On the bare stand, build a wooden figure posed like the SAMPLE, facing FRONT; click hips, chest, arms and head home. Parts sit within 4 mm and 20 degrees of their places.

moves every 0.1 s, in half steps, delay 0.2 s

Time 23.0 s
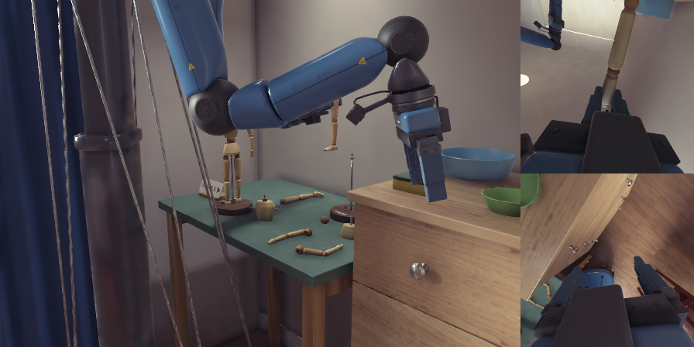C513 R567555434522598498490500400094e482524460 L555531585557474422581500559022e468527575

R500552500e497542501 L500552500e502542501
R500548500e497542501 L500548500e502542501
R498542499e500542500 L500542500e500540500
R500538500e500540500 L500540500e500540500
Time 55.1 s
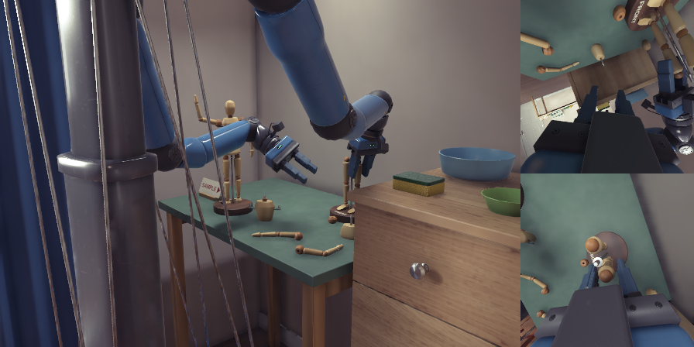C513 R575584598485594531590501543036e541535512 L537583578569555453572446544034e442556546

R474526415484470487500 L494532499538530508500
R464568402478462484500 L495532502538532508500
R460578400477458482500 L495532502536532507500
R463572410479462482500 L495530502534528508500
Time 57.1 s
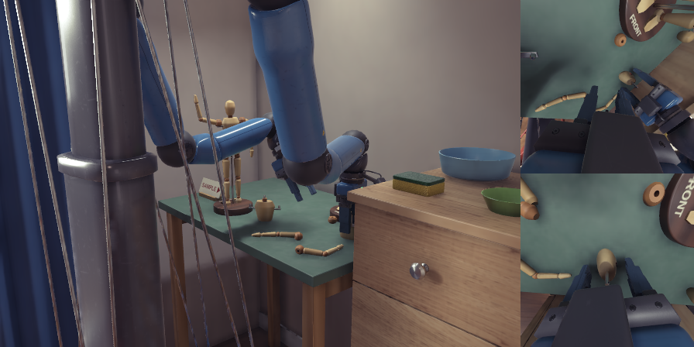C513 R562617560499600500558500582063e525553490 L534598578542585467583450476034e449555547

R498514499500500500460
R500508500500500500460
hold
hold
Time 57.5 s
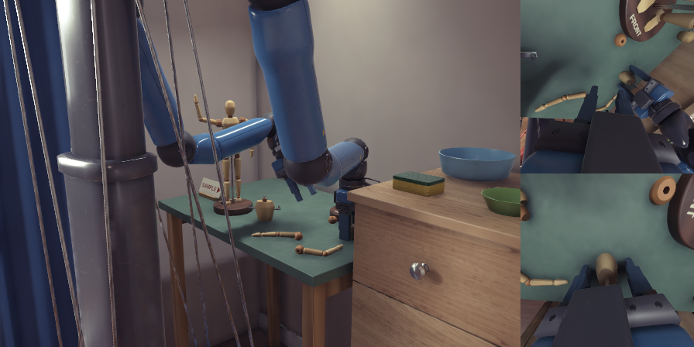C513 R562621560499600500558500582063e525553490 L534598578542585467583450476034e449555547

R500500500500500500460
R500500500500500500461
hold
hold
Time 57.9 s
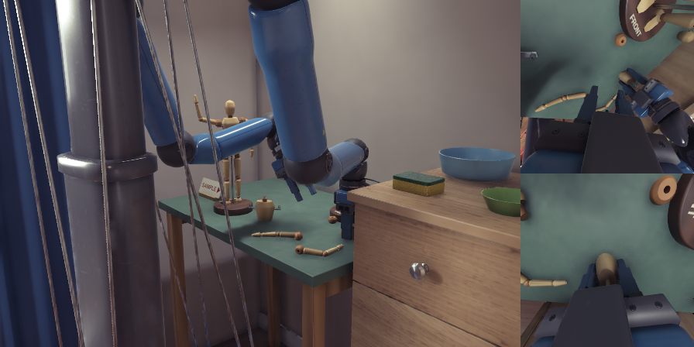C513 R562621560499600500558500582038e525553490 L534598578542585467583450476034e449555547

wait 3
R500478500
R499458502500504500500
R498452506500520500500
R497456512500536500500
R497464516500544500500
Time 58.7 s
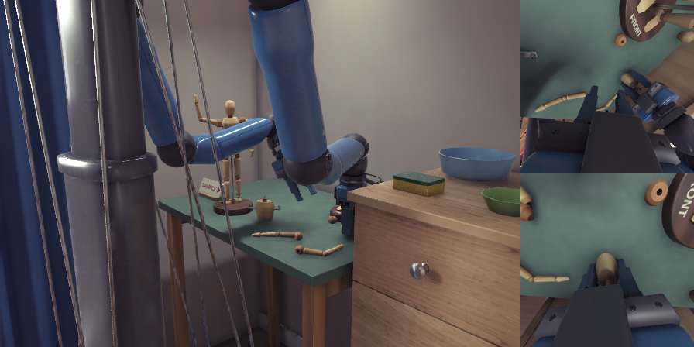C513 R562615560499600500561500580038e525553490 L534598578542585467583450476034e449555547

R497470516499548502500
R497472516499552502500
R497472518499552502500
R497472518500550500500
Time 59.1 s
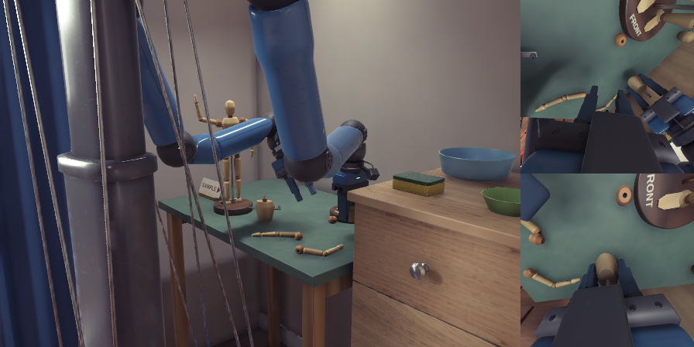C513 R562607564499600500584501554038e526552493 L534598578542585467583450476034e449555547

R497472516500550500500
R499472517500550500500
R497472518499552502500
R497472518499552502500
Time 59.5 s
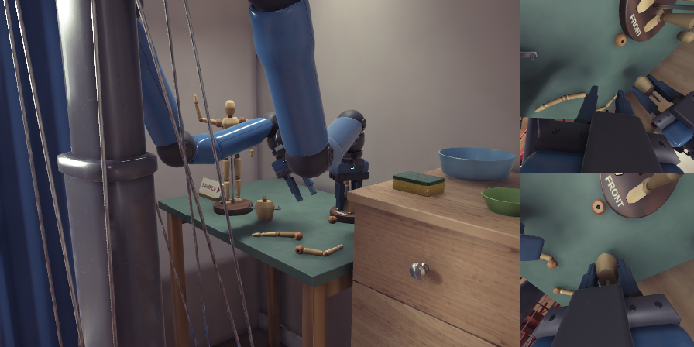C513 R561601568499600501598501517038e527550497 L534598578542585467583450476034e449555547

R499472517500550500500
R497472516500550500500
R498472519500552500500
R500472520500552500500
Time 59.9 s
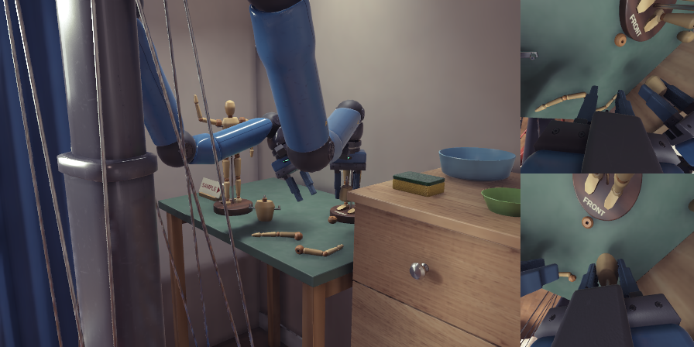C513 R561595572499600501598501478038e527548500 L534598578542585467583450476034e449555547

R500474520500550500500
R504472521500550500500
R504474521500550500500
R505472524500552500500
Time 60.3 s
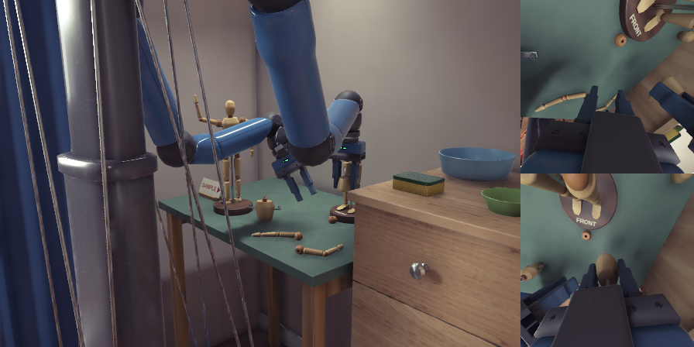C513 R561589576499600501582501442038e529545505 L534598578542585467583450476034e449555547

R505474524500552500500
R506472522500550500500
R506474522498550499500
R505474524498552499500
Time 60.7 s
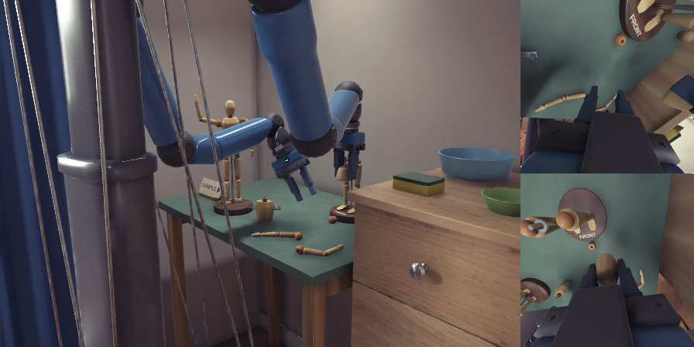C513 R562583582500600501553501415038e531541510 L534598578542585467583450476034e449555547

R503472523500552500500
R503472523500550500500
R505474524500550500500
R506472522500550500500
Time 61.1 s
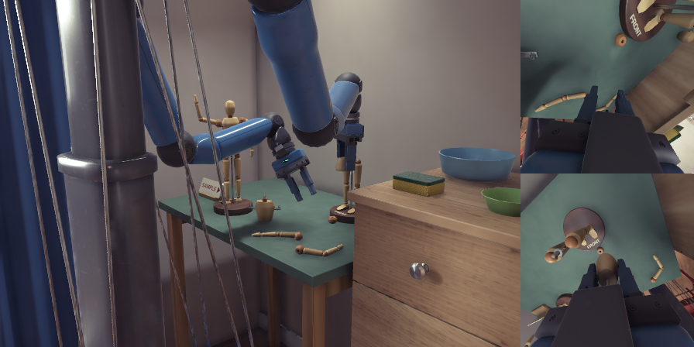C513 R563577587500600500516500401038e532536516 L534598578542585467583450476034e449555547

R504474521498550499500
R505474524498552499500
R509476525501552498500
R512478527501550498500
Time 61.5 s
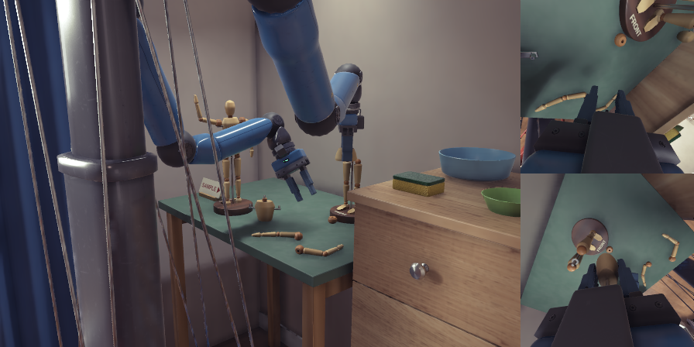C513 R564572592500600499477499403038e534530521 L534598578542585467583450476034e449555547

R514482528500550500500
R517484531502550501500
R519488532502548501500
R517490527502540501500
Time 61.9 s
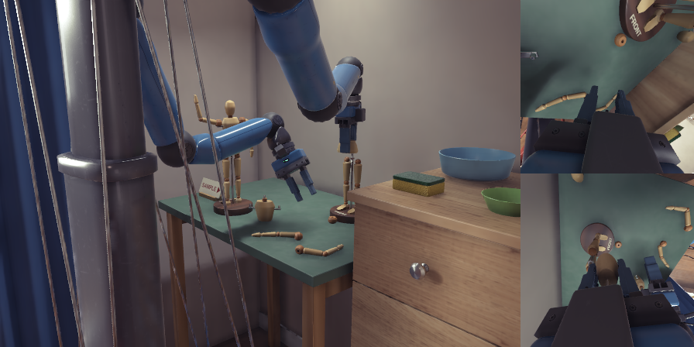C513 R567568598500600499441499419038e537522527 L534598578542585467583450476034e449555547

R514494519503528499500
R508504512501518498500
R504512506500510500500
R499514502
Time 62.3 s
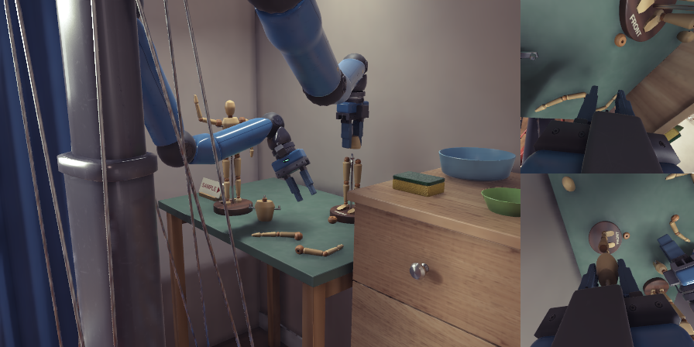C513 R571566604500600500422500438038e539515531 L534598578542585467583450476034e449555547

R500510500
hold
hold
hold
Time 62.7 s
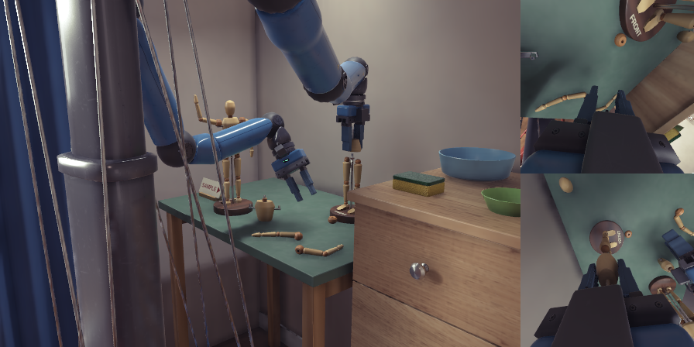C513 R571569604500600500420500440038e539515531 L534598578542585467583450476034e449555547

hold
R500500500
R499504497498502499500
R500506496497502497500
R499508497
R501510498
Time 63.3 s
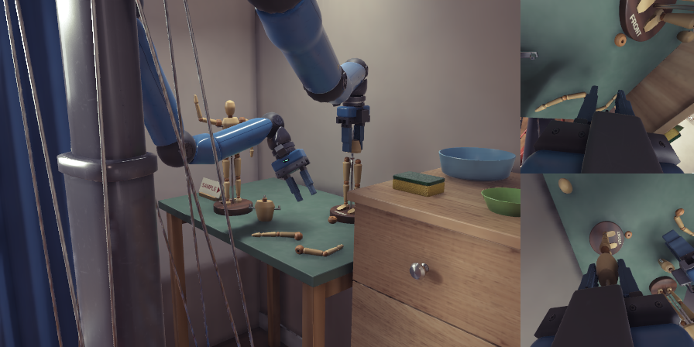C513 R571570604501600499420500441038e539515531 L534598578542585467583450476034e449555547

R501510498
R500510500
R500512500
R498510499
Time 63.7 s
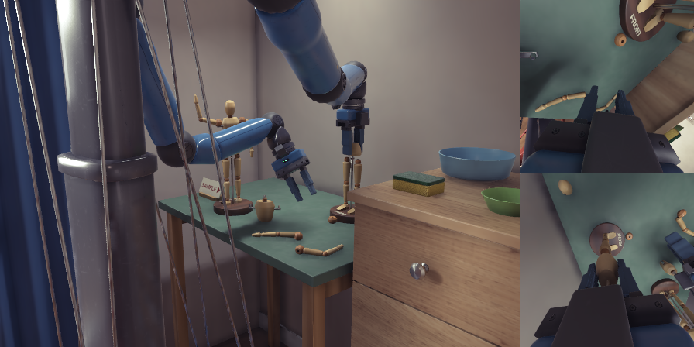C513 R571572603501600498420500441038e539515531 L534598578542585467583450476034e449555547

R498510499
R498510499
R498514499
R498520499
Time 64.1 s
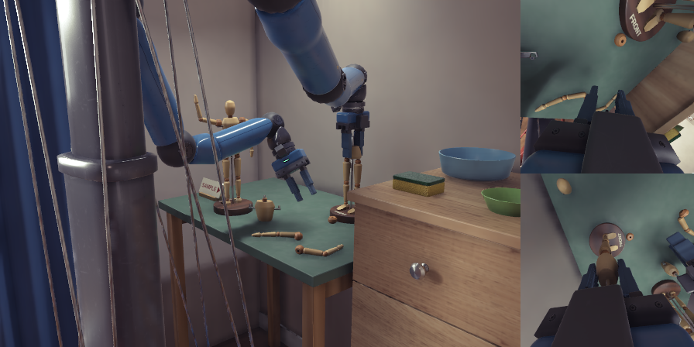C513 R571574603502600499420501441038e539515531 L534598578542585467583450476034e449555547

R498524499
R501502503
R499498502
hold
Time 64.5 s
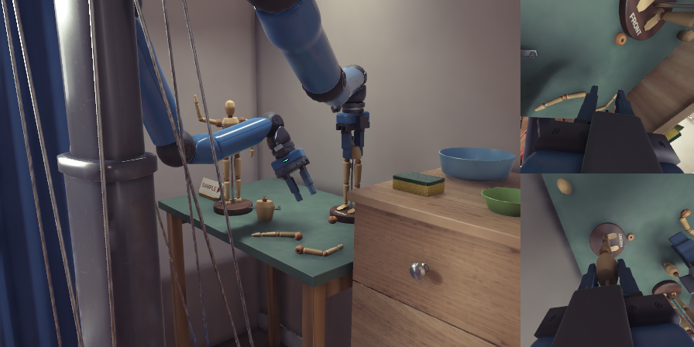C513 R571574603502600499420501441038e539515531 L534598578542585467583450476034e449555547

hold
hold
hold
hold
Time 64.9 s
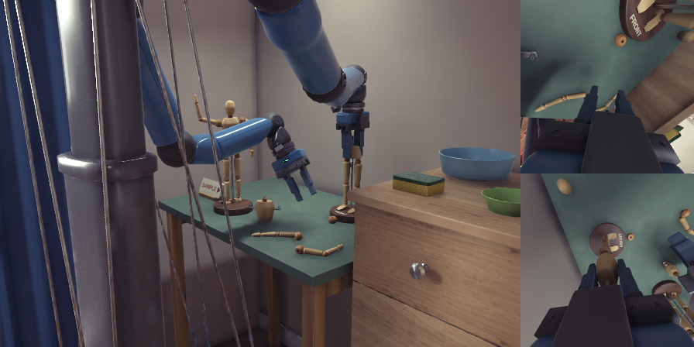C513 R571574604502600499419501441038e539515531 L534598578542585467583450476034e449555547

R497498501499500502513
hold
hold
hold
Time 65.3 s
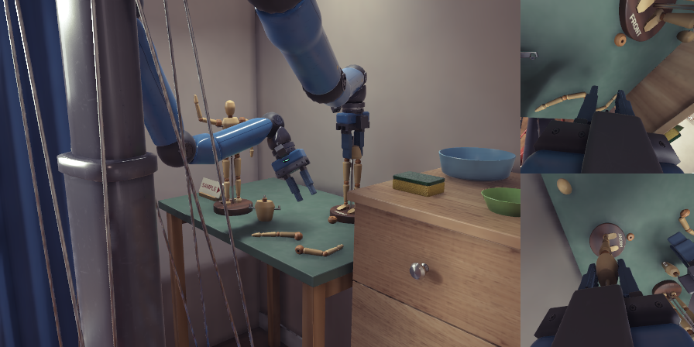C513 R571574604502600499419501441044e539515531 L534598578542585467583450476034e449555547

R501496498
R501480498
R498458499
R498430499
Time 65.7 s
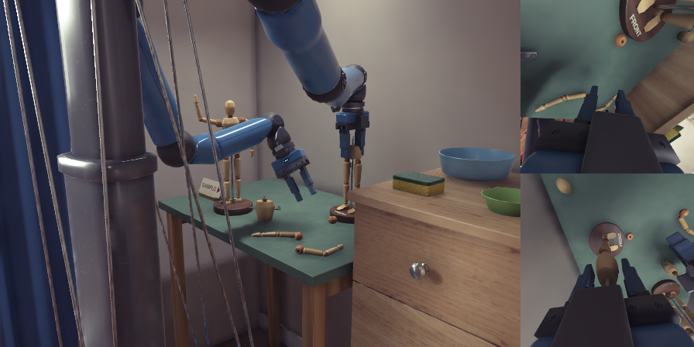C513 R571572604501600498420500441051e539515531 L534598578542585467583450476034e449555547

R501418494500496500500
R511454465501482494500
R519502430503468488500 L500500500502500501517
R521538407501460487500 L509508504510508502500
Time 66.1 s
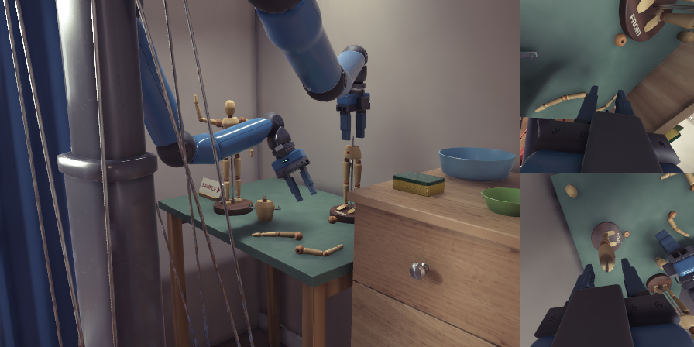C513 R572559601503600499423502436051e539517529 L534598578542585467583450476034e449555547

R520550398501456487500 L522516509520518504500
R512556396498454490500 L530524517530524506500
R503558397495452491500 L533528521536528507500
R494554402495452491500 L534528521538530508500
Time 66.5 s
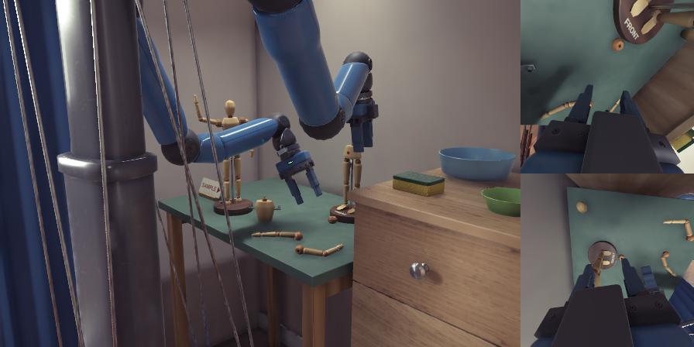C513 R575568579512599503448509415051e534539511 L538601581536590475581457460051e453553548

R488550408496454489500 L534526523537530510500
R482544420498458488500 L534526523538530508500
R478536434498464488500 L534526521536530507500
R482526451499474491500 L531522520532526507500
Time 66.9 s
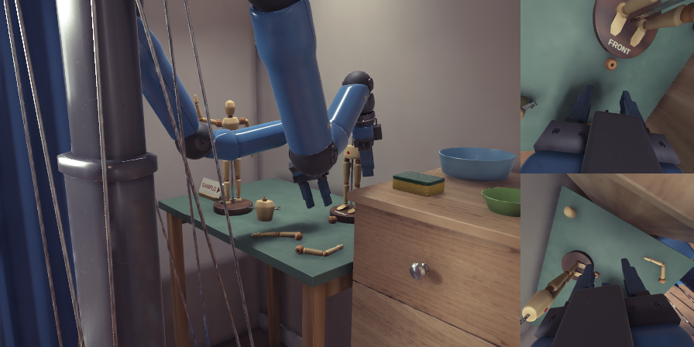C513 R573579559518598507482510402051e526552491 L546608586526596495570477432051e462549549

R487518468501482494500 L526518516526522505500
R494510484499490497500 L519512512518516503500
L511508509512510503500
L508506506510506502500
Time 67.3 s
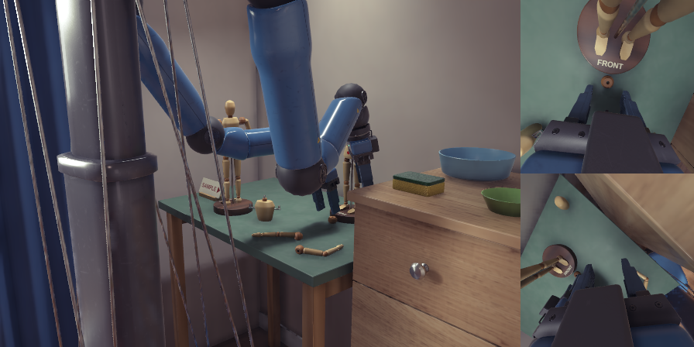C513 R570583551522597510498510401051e521556481 L552612589522597510558495418051e468546548

L506504502506504501500
hold
hold
hold
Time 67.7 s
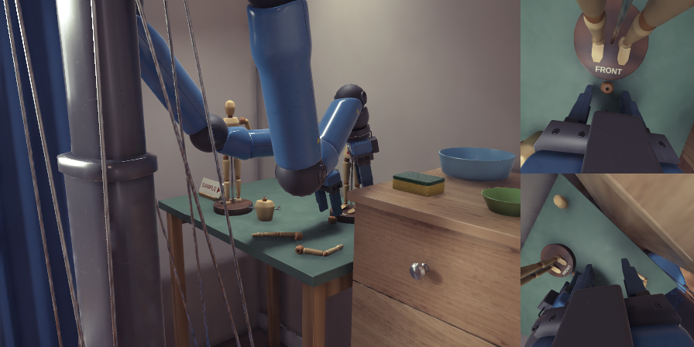C513 R570583552522597509498510401051e521556481 L553613590522597514555500416051e469546548

hold
L503516503
L507530505
L507526503
L506518502502500501460
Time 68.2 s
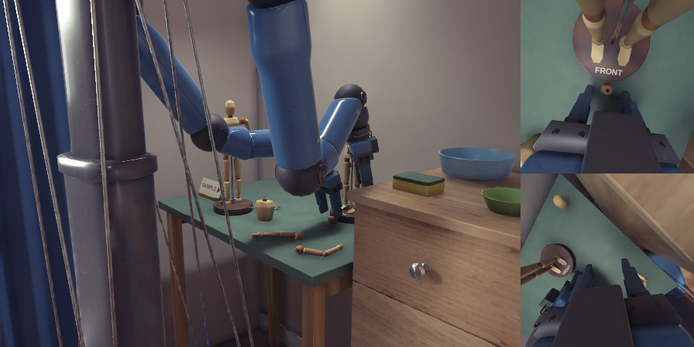C513 R570583552522597509498510401051e521556482 L554617591522597514555500416051e470545549

L502512501502500501460
L502508501501500498460
hold
L499500502500500500460
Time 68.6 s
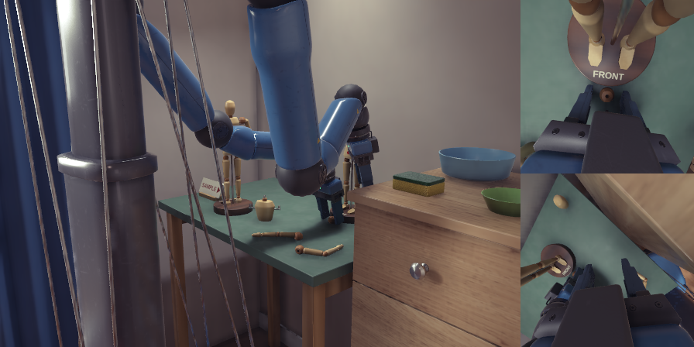C513 R570583552522597509498510401051e521556482 L555620591522597514555500416040e472543549

hold
hold
hold
hold
hold
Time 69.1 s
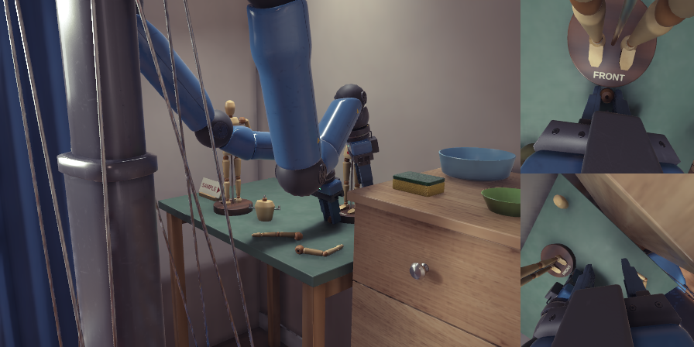C513 R570583552522597509498510401051e521556482 L555620591522597514555500416025e472543549

hold
L501498498
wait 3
L500480500
L500456500
L503432503500498500500
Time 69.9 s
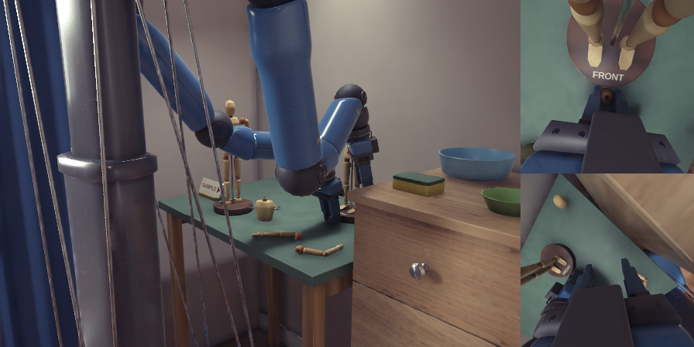C513 R570583552522597509498510401051e521556482 L555619591522597514555500416025e472544549

L507412509501496503500
L511396516501494503500
L512388518502492501500
L512386518502492501500
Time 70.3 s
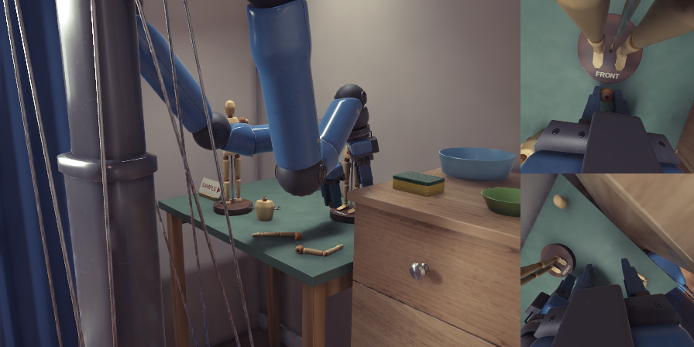C513 R570583552522597509498510401051e521556482 L556602593521597515556501417025e472543549

L514386517501492503500
L515386520501494503500
L519388521501496503500
L527396523502500501500
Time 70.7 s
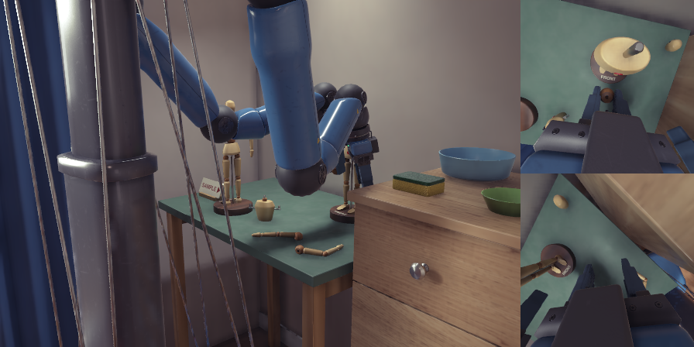C513 R570583552522597509498510401051e521556482 L559577597519597518561502421025e479537553

L538408523500506500500
L541438522496510498500
L540464519495512496500
L527490514497510497500
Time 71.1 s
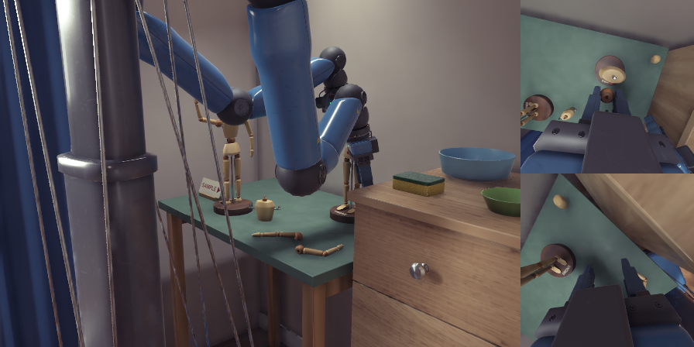C513 R570583552522597509498510401051e521556482 L566555602519597517560503420025e488525559

L514504508499506497500
L506510502
L503508499
L501506498
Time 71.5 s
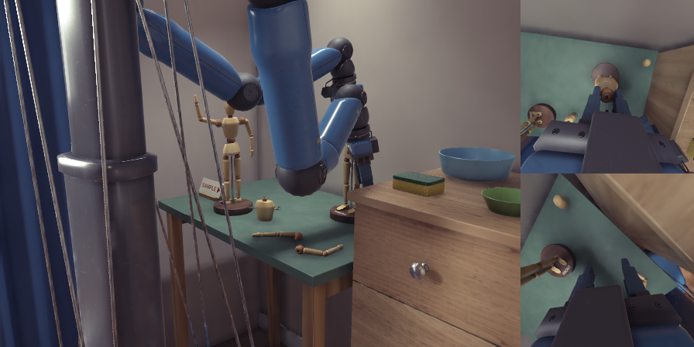C513 R570583552522597509498510401051e521556482 L571554604522597514555500416025e491521561

hold
hold
hold
L498502499
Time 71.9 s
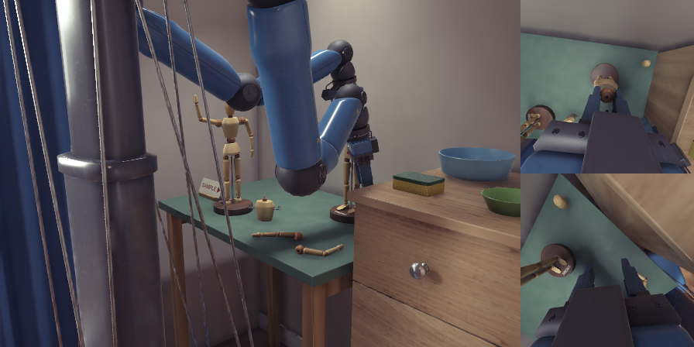C513 R570583552522597509498510401051e521556482 L571555604522597514555500416025e490522561

L498504499
L500506500
L500508500
L498510499
L498510499
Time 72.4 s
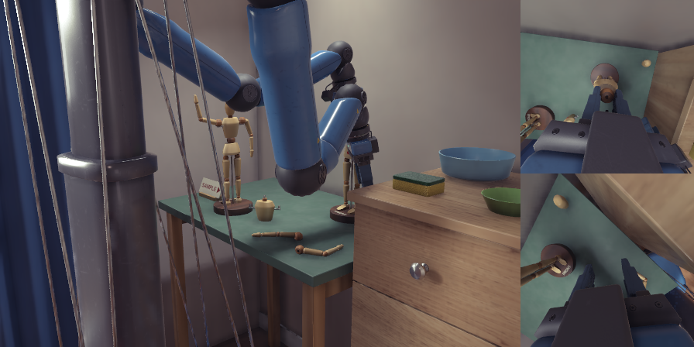C513 R570583552522597509498510401051e521556482 L571556604522597514555500416025e490522561

L500508500
L501508498
L501510498
L500510500
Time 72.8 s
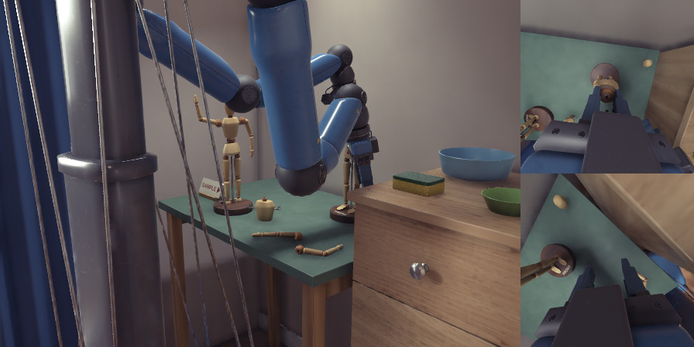C513 R570583552522597509498510401051e521556482 L571558604522597514555500416025e490523560

L500508500
L500508500
L498508499
L498510499
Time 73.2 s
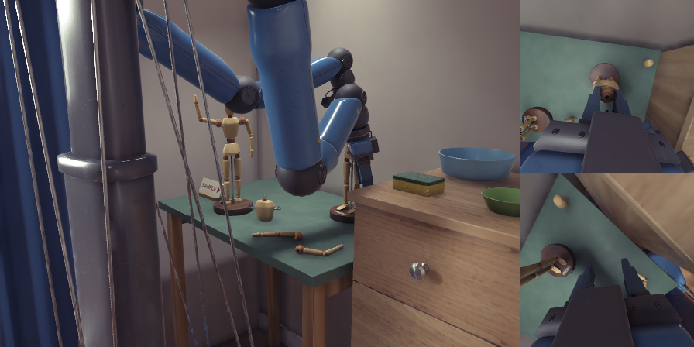C513 R570583552522597509498510401051e521556482 L571561604522597514555500416025e489523560

L500510500
L500510500
L498510499
L498508499
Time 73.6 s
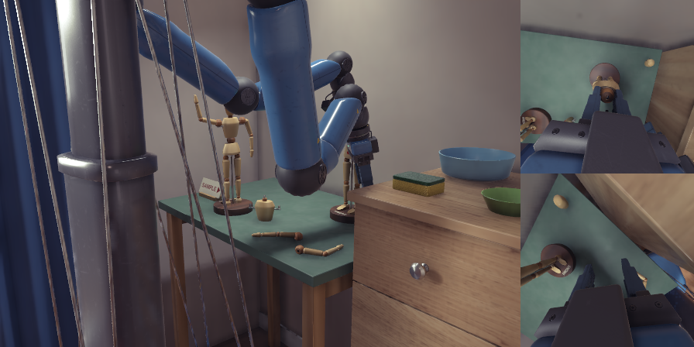C513 R570583552522597509498510401051e521556482 L571563604522596514555500416025e489524560

L500506500
hold
hold
hold
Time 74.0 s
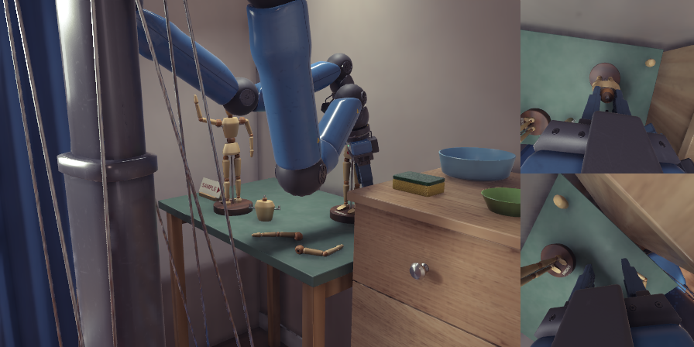C513 R570583551522597509498510401051e521556482 L571564604522596514555500416025e489524560

L502500501
hold
R500500500
hold
L500500500500500500514
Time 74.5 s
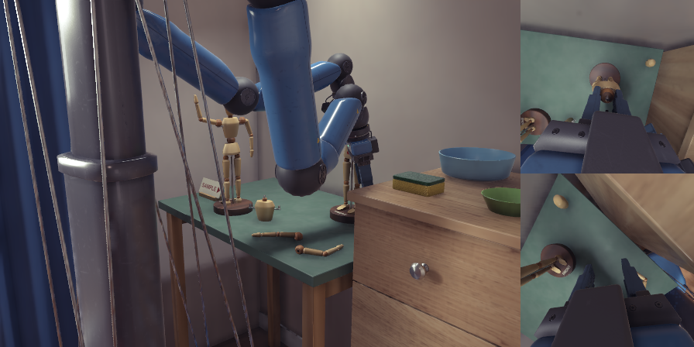C513 R570583552522597509498510401051e521556482 L571564604522597514555500416025e489524560

hold
hold
hold
R498500499
R478510491 L494488498
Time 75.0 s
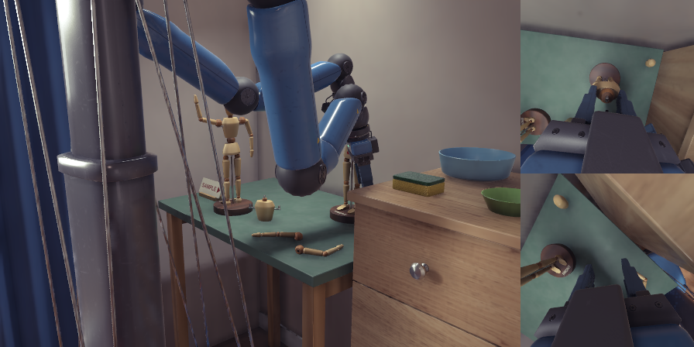C513 R570583552522597509498510401051e521556481 L571564604522597514555500416039e489524560

R446524479 L490472493
R419536470 L465484491498510504500
R405544463 L432512490499522508524
R405544463 L410538492500530511500
